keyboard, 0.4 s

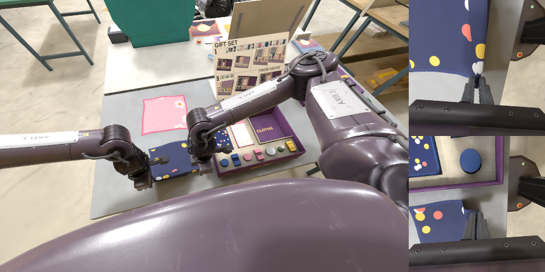R -6 623 208, 0 100 0, 24 0 -97, 2. L -214 626 156, -1 100 -1, 24 0 -97, 8. Base. Head -14 60. Camera 692, 0 87 50, 100 0 0

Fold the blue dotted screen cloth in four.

R> a5 r20 w23 x2 L> a7 r14 w19 x3
